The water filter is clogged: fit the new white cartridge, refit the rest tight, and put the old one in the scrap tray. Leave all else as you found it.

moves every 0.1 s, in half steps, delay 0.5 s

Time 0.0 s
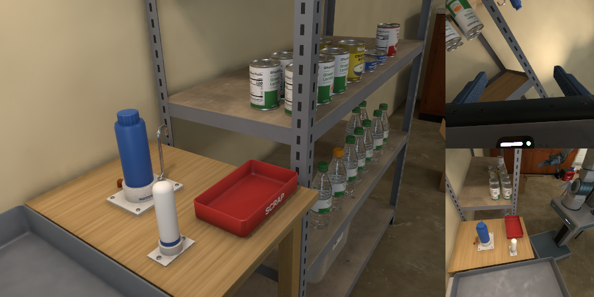C526 R604517422401507508490458410110e640445368

hold
R485502495499496496500
R464504488499492487500
R435508480498486479500
R414510470496480472500
R403512463497478467500
R403516457499478465500
R406518454504480464500
R410520452505480464500
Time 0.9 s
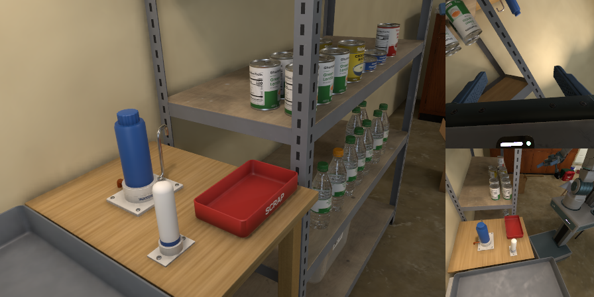C526 R599518421401513504491458410110e638444366

R410522452507482465500
R409524454511486466500
R411526459515488466500e461506441
R410528463517490469500e467506452
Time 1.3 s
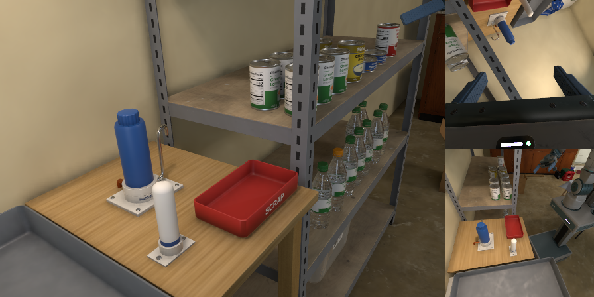C526 R578521413408537488495458409110e625441357

R409528468516494471500
R407528474518496473500
R406530480519498475500
R404530488519498477500
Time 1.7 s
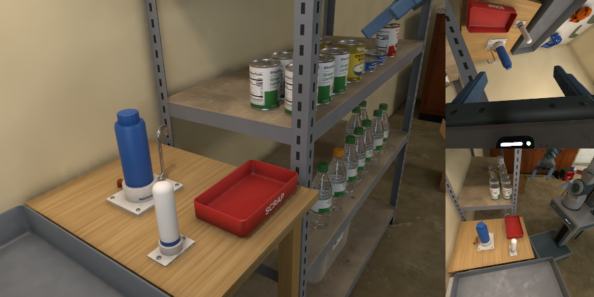C526 R559526403423560481497465406110e615441344

R415524494516500483500
R437514499512502490500
R451508502509502494500
R453508502509502496500
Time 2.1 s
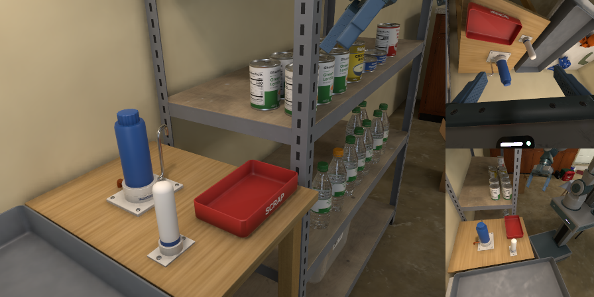C526 R541531396437576485495477403110e610442337

R448512505509502496500
R444516505510504492500
R440516504510504492500
R440516506510504492500
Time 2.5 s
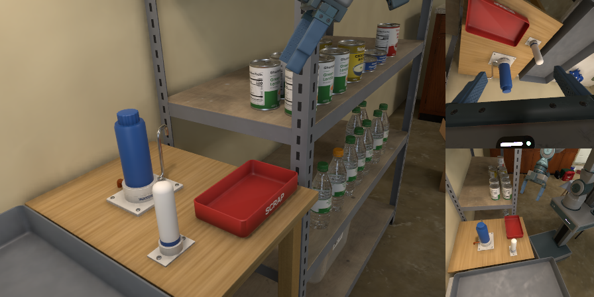C526 R523537394448585495493490401110e615441353

R443514508509504494500
R447514509508504493500e444514505
R451512510508504493500e438510485
R451510508509504496500e437510470
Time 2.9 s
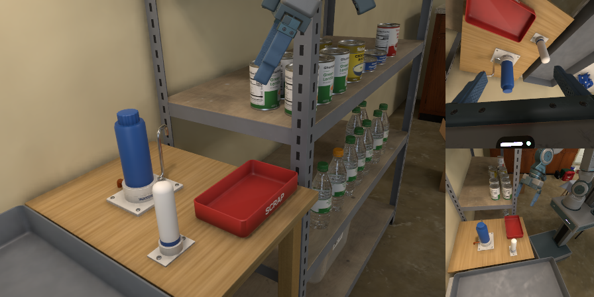C526 R511540395452588502491497400110e613443368

R451510508509504496500e437512468
R455510509507504495500e441516469
R470506506505504497500e461510480
R489502502
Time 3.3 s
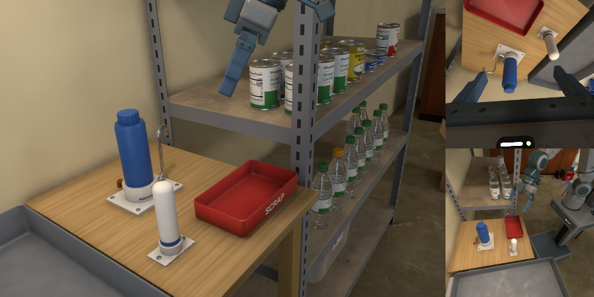C526 R499543397457590508488503401110e600447373

R500498502502500500500
hold
hold
B509500500
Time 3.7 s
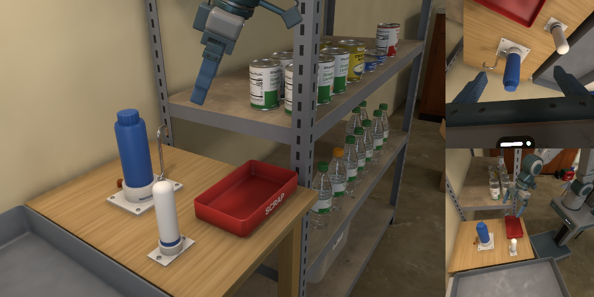C526 R489545398461591514486509401110e587450367

R502500500 B524500500
B539500501
B546500501
B546500501
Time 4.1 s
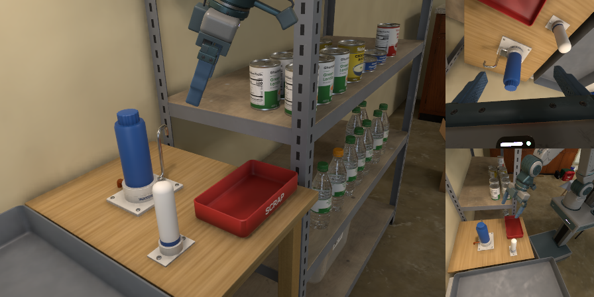C526 R488545399461591515485510402110e585450366

B536500501
B520500500
hold
hold
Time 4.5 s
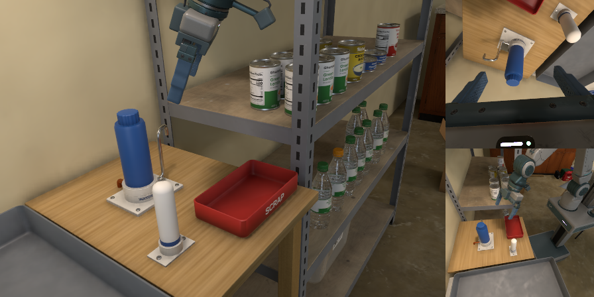C526 R481545403460591515485510402110e577450370

hold
hold
hold
hold
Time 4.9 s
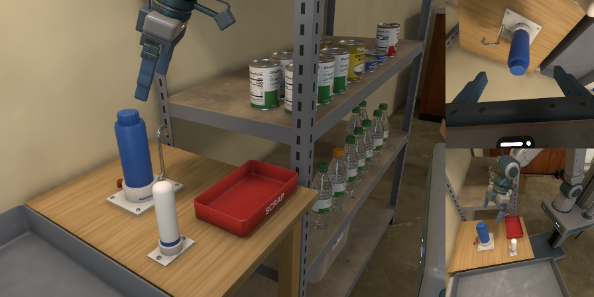C526 R466545410461591515485510402110e564450377

R491508504495508495496e478510495
R480518510488518487489e451522490
R467530513480530479500e417538476
R460534516477540475492e390558460
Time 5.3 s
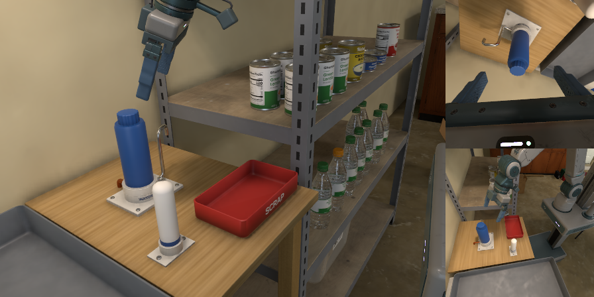C526 R467545410461591515485510402110e564450377

R458536516479542473500e377578445
R460534516481540472494e374600439
R464536517485536474500e377618441
R466542515490532478500e388634448
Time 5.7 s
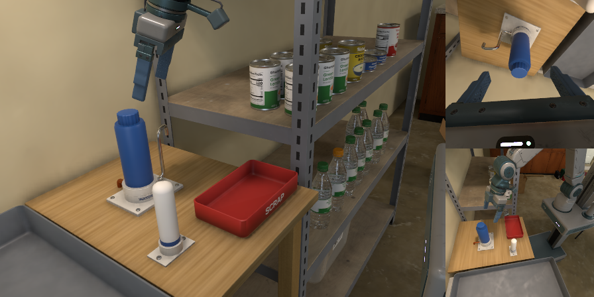C526 R466547411465593514480507402099e559452376

R478554510495522485500e420614465
R491568504497510493500e456572487
R501562506
R503548507500502500500
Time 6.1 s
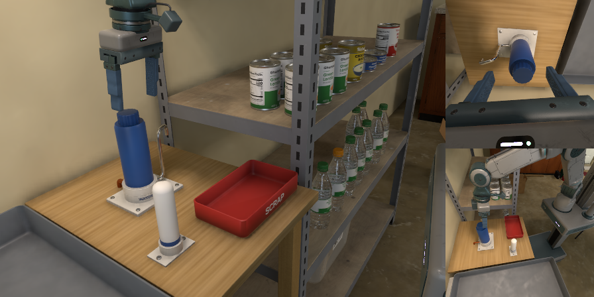C526 R456555415490599503449498414085e534468366

R502530502
hold
hold
hold
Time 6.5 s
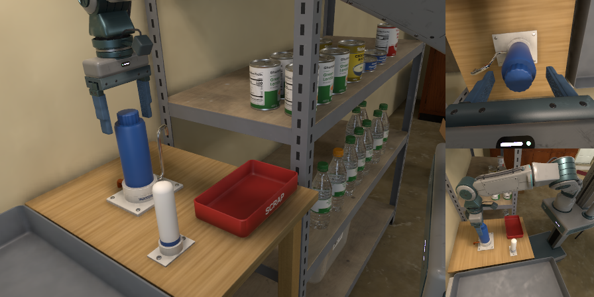C526 R452568415500600500439500421085e517491358

R502500500500500500491
R502500498
hold
hold
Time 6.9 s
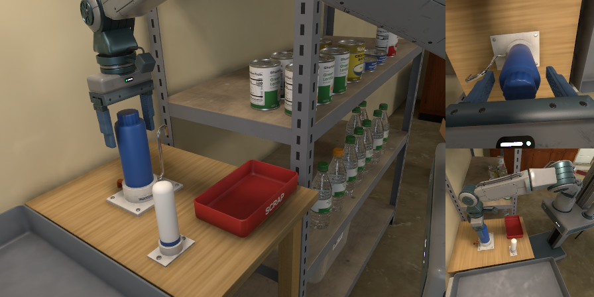C526 R452573416500600500438500421085e516494358

R500500500500500500460
R500500500500500500460
R502500500500500500490
R502500500500500500490
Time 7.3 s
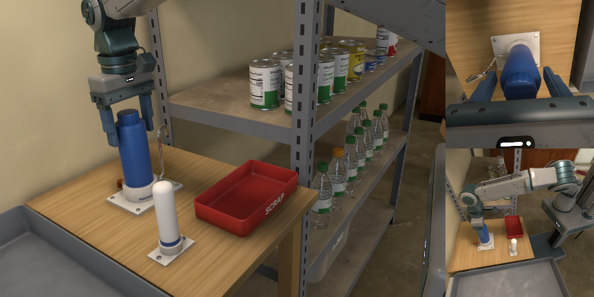C526 R452573416500600500438500421076e516493358

R502500500500492500490
R502500500500456500500
R502500500500414500500
R502500500500392500500
R502500500500390500500
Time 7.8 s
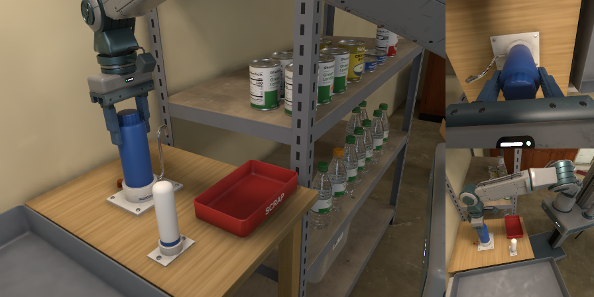C526 R452573415500600500438500421059e516493358

R502500500498390500500
R502500500498390500500
R502500500498390500500
R502500500498392500500e508490520
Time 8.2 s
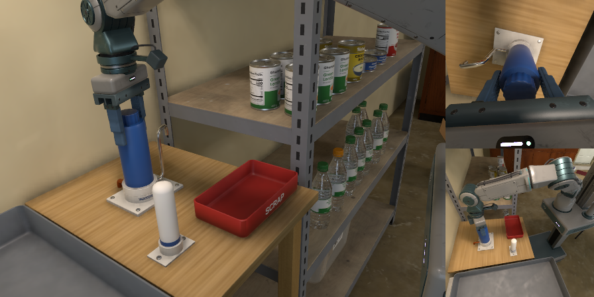C526 R452573415500600500474500403059e517492360

R502500500498392500500
R502500500498392500500
R502500500496392499500
R502500500496392497500
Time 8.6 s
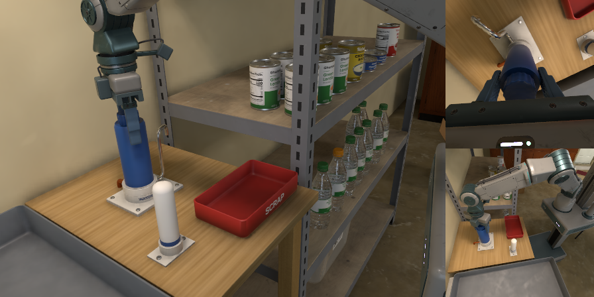C526 R452573415500600501553501415059e519488364

R502500498498392498500
R502500498498392498500
R502500498498392498500
R502500500498392498500
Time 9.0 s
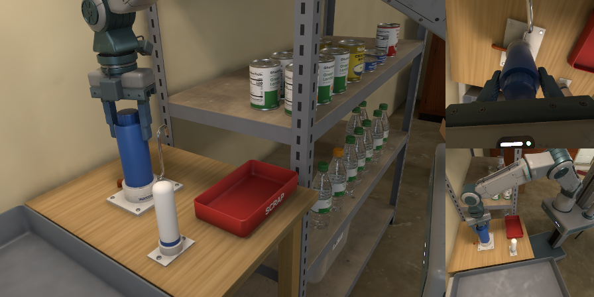C526 R452572416499600501598501479059e521485368

R502500500498392498500
R502500500498392498500e504500519
R502500498498392498500
R500500498498392498500
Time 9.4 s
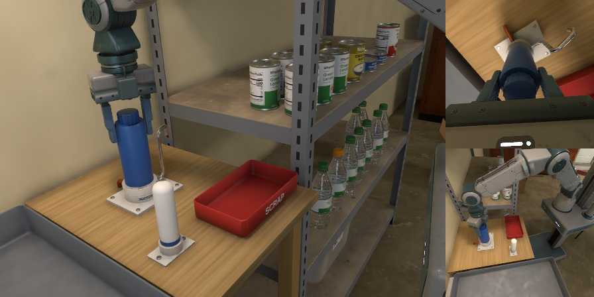C526 R452572416499600500583501555059e524482374

R500500498498392498500
R500500498498392498500
R500500498498392498500
R500500498498390498500
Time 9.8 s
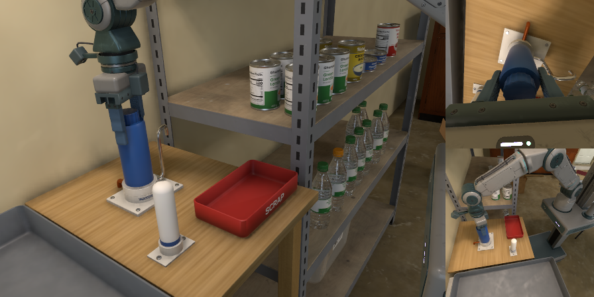C526 R452572416499600500518500598059e526481379

R500500498498392500500
R500500498498392500500
R500500498498392500500
R500500498498392500500
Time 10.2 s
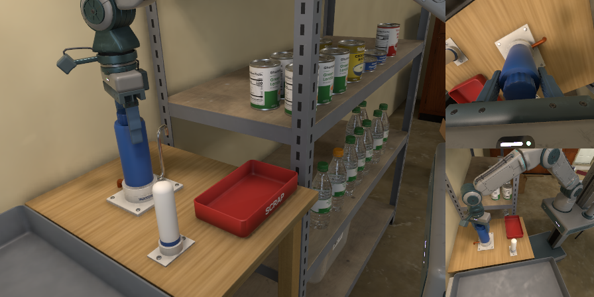C526 R452572416500600500451499587059e528481385

R500500498498392498500
R500500498498392498500
R500500498498392498500
R501500496498400498500
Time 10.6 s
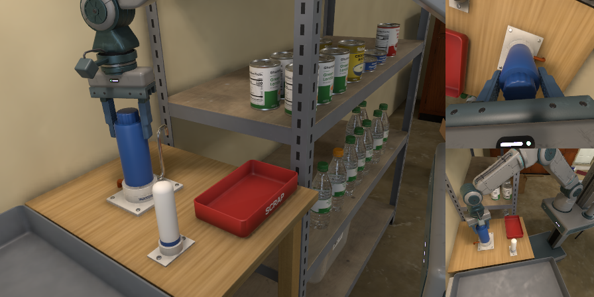C526 R452572416499600501403499524059e530481390

R501500496498436498500
hold
hold
hold
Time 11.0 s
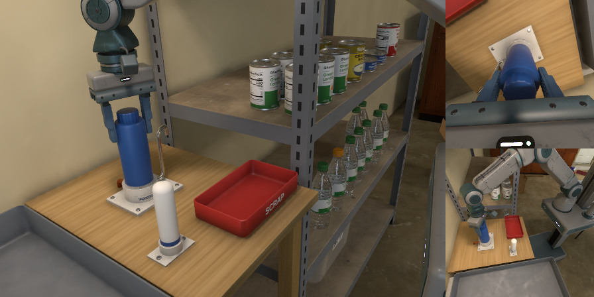C526 R452572416499600501421500439059e532482396

R500500498498500498513
hold
hold
hold
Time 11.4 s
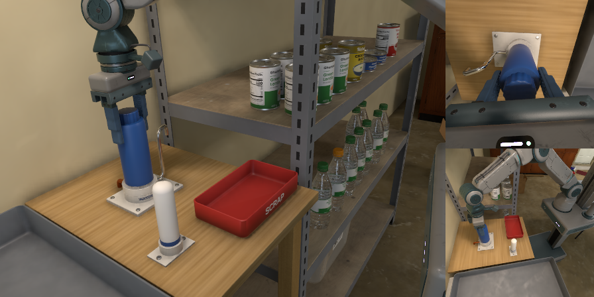C526 R452572416499600501450500414059e534483400

R502500500500526500500
R502500500500568500500
R500500500502596500500e490490469
R500500500502606500500
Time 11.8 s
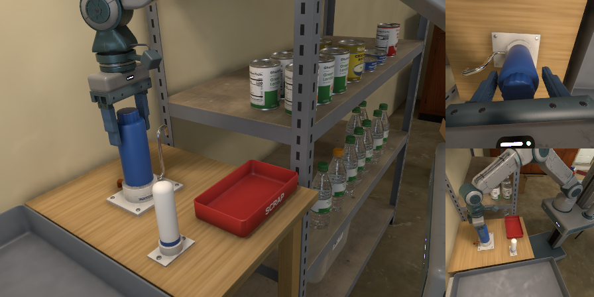C526 R452572415500600500450500413072e533483400

R500500500500608500500
R502500500500608498500
R500500500500608498500
R500500500502608498500
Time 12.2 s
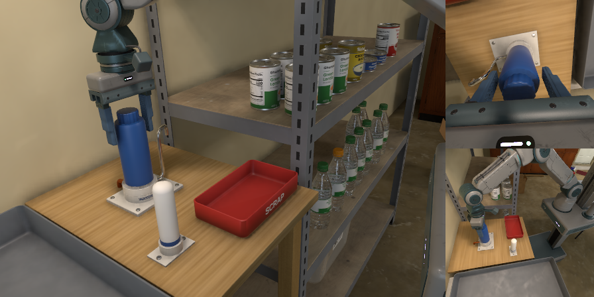C526 R452572415500600500425500434072e533483398

R500500502502608500500
R500500500502608500500
R500500500500608500500
R500498500500608500500
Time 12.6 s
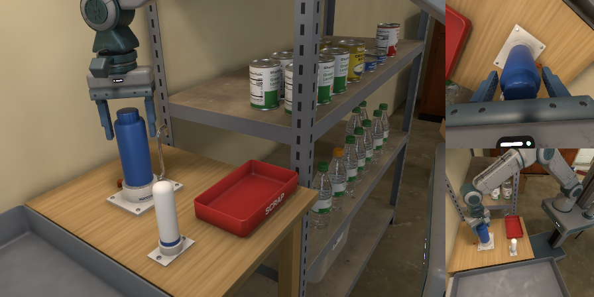C526 R452572416500600500400500498072e531481392

R502500502500608498500
R502500500500608498500
R500500500502608500500
R500500500502608500500
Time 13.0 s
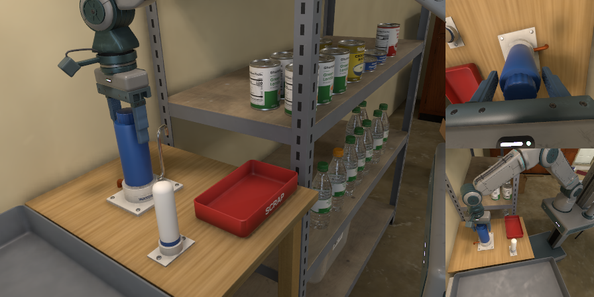C526 R452572415500600500437500577072e529481387

R500500500500608500500e486506468
R500500500500608500500
R500500500500608500500
R502500500500608500500
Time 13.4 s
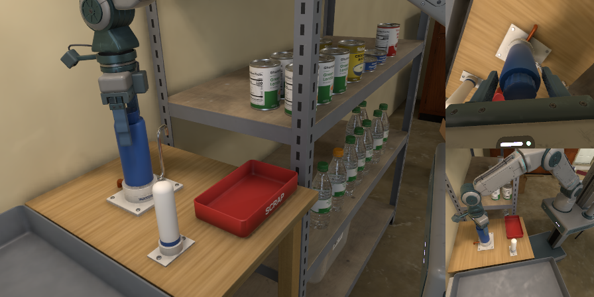C526 R452572416500600500512500599072e526481382

R502500502500606498500
R500500500502606498500
R498500500502608500500
R500498500502608500500
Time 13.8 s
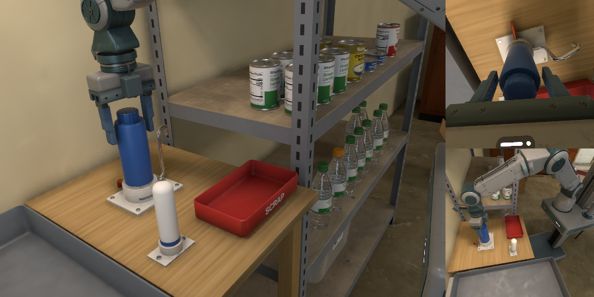C526 R452572415500600500580500561072e524482375

R502500500500608500500
R500500500500608500500
R500500500500608500500
R500498500502608500500
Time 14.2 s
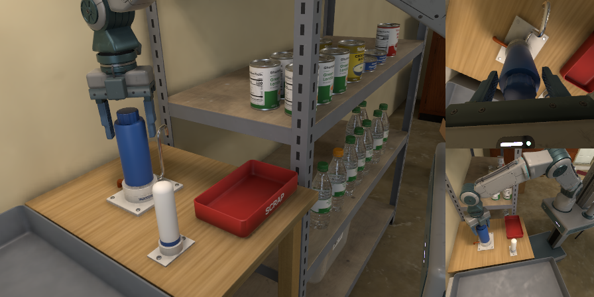C526 R452572416500600500600500495072e522484371

R502500502502608500500e487520475
R500500500500608500500
R500500500500608500500
R500500500500608500500
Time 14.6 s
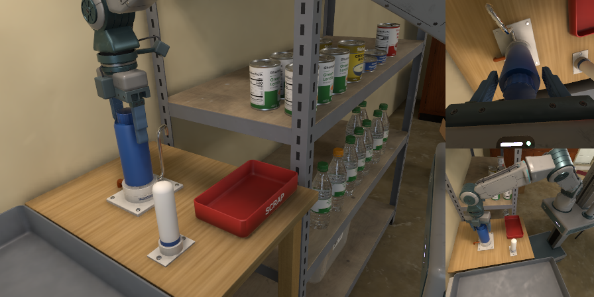C526 R452572415500600500558500419072e520486366

R500500500500584500500
R500500500500540498500
hold
R502500502502500500500
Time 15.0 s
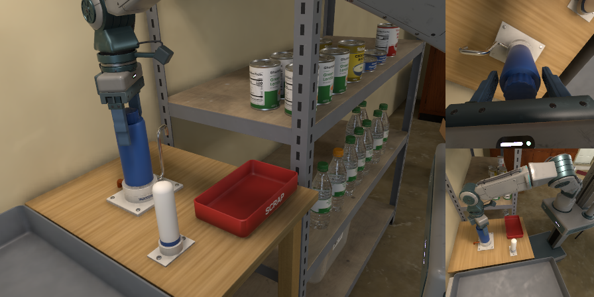C526 R452572415500600500482500402072e518490361

R502500502502500500460
R500500500500500500460
R502498502500500500460
R500498502500500500490
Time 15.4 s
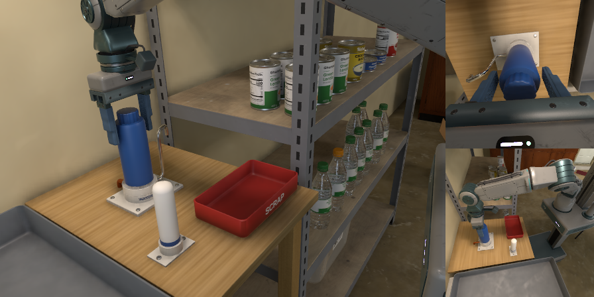C526 R452572415500600500438500421072e516493359

R500498500500476500490
R500498500500434500490
R500498502498402500500
R500498502498392500500
R500498500498392500500e508486518
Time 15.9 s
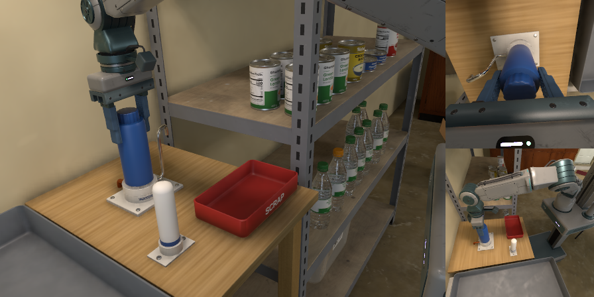C526 R452572415500600500438500421058e516493358

R500500500498392500500
R500500500498392500500
R502500500498392500500
R502500500498392500500
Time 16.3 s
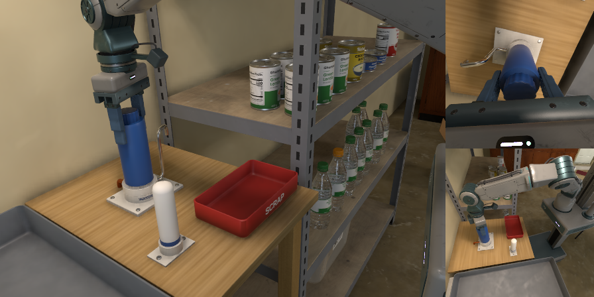C526 R452572415500600500475500403058e517491360

R502500500498392498500
R502500500498392498500
R502500500498392498500e506494522
R502500500498392498500
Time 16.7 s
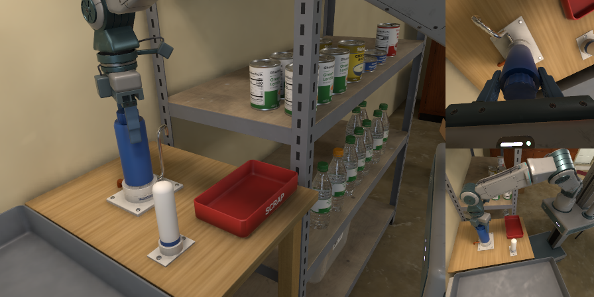C526 R452572416499600501552501415058e519487364

R502500500498392498500
R502500500498392498500
R502500500498392498500
R502500500498392498500
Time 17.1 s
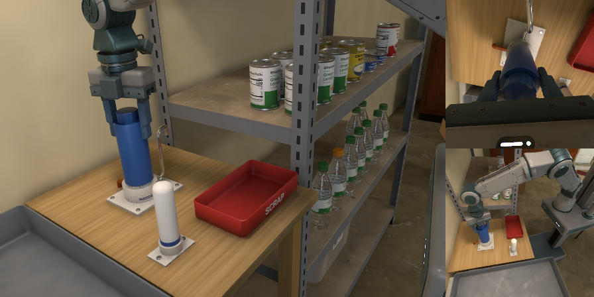C526 R452572416499600501598501479058e522484370

R502500500498392498500
R502500500498392498500
R502500500498392498500
R502500500500392498500
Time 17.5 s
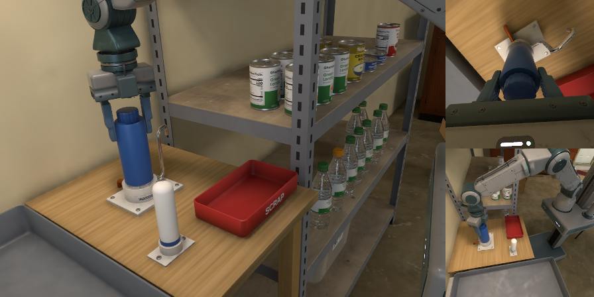C526 R452572416499600500588501547058e524482375

R502500500500392498500e506502518
R502500500500392498500
R502500500498392498500
R502500500498392500500
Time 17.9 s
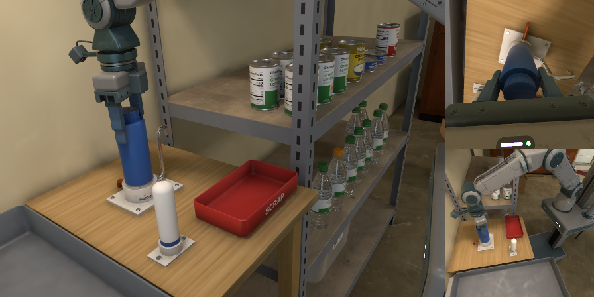C526 R452571416499600500518500598058e526481380

R502500500498392500500
R502500500498392500500
R502500500498392500500
R502500500498392500500
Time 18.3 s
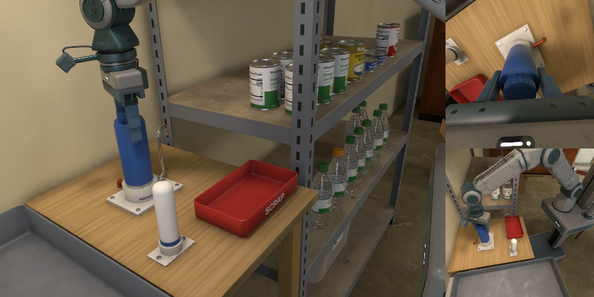C526 R452571416500600500442500581058e528481385

R500500502498392500500
R500500502498392500500
R500500500498392500500
R500500500498416500500e503506515
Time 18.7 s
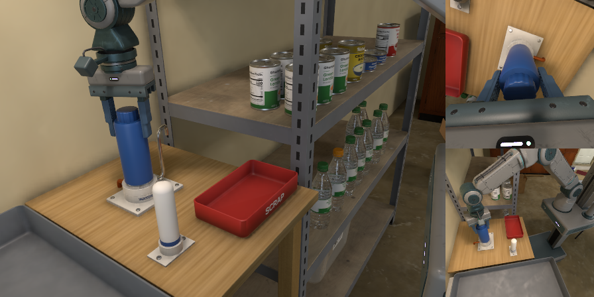C526 R452571416499600501401499515058e531481391

R500500500498458500500
hold
hold
R500500502498500498514
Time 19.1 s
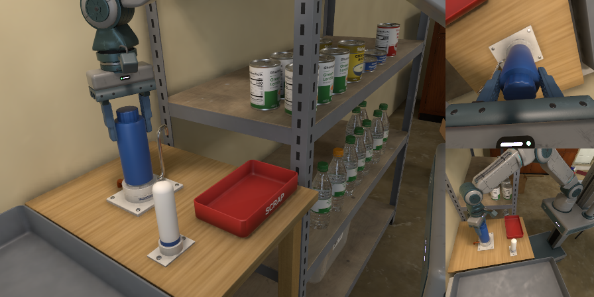C526 R452571416499600501421500439058e533482397

hold
hold
hold
R502500498500508500500
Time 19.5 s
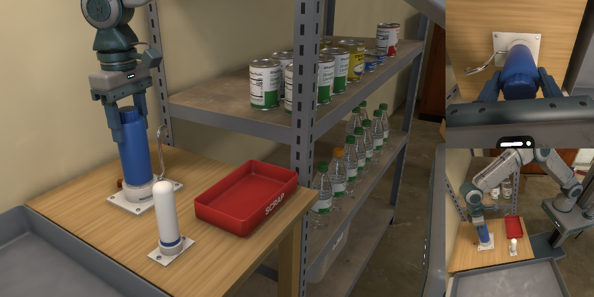C526 R452571416499600501450500414058e533482399

R500500498500544500500
R500500498500584500500
R500500500502604500500
R500500500502608500500
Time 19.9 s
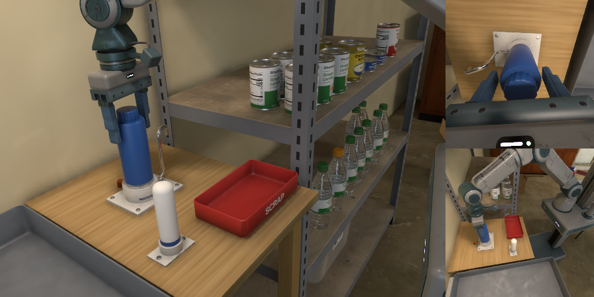C526 R452571416500600500450500414072e533483399

R500498500500608500500
R500500500500608498500
R500500500500608498500
R500500498502608498500
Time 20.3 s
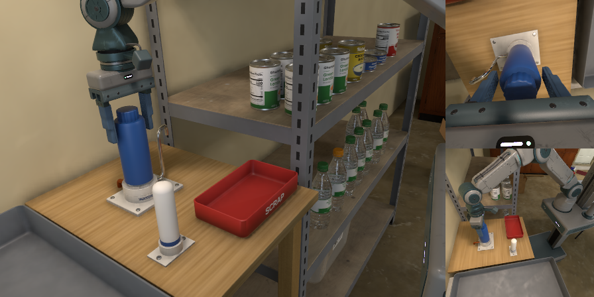C526 R452571416500600500425500434072e532482397

R502500500502608500500
R502500500502608500500
R500500500500608500500
R498498500500608500500
